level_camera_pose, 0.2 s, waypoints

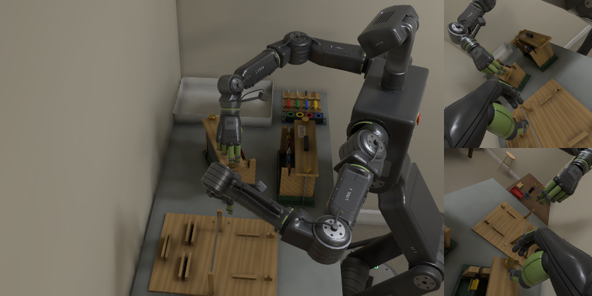R 30 1189 1292, 0 100 1, -5 1 -100, 31, tips 15 24 124, 24 70 126, 6 70 125, -10 41 66, -22 39 59. L 19 1146 1048, 0 100 -1, -21 -1 -98, 31, tips 15 -24 124, 23 -70 125, 6 -69 125, -10 -40 66, -21 -39 59. Base. Camera 1390, -1 67 74, 100 1 0
R508797573500600501495501400031t500500500i500500500m500500500r500500500l500500500 L505786512500600499479499402031t500500500i500500500m500500500r500500500l500500500 B500500500

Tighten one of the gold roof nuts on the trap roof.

R507797573500600501495501400030r500499500l501500501 Ll500500499
